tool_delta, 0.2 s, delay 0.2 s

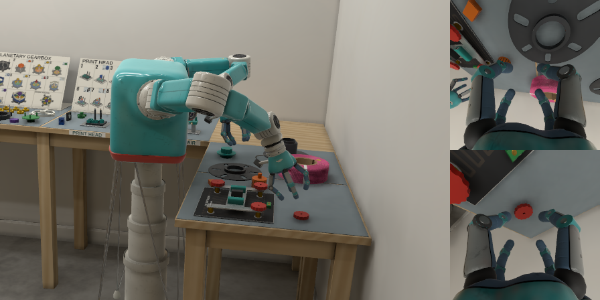R 235 527 1424, 45 89 -8, 89 -45 8, 62, tips 0 -38 123, 37 0 123, 0 38 123, -38 0 123. L 80 478 1787, 35 89 -30, -44 44 78, 55, tips 0 34 123, 34 0 123, 0 -35 123, -35 0 123. Base. Camera 1471, 2 28 96, 100 -6 0

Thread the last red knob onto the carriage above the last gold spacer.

R495499509498499499501t500500500i500500500m500500500r500500500 L500500500500500500501t500500500i500500500m500501500r500500500 B500500500
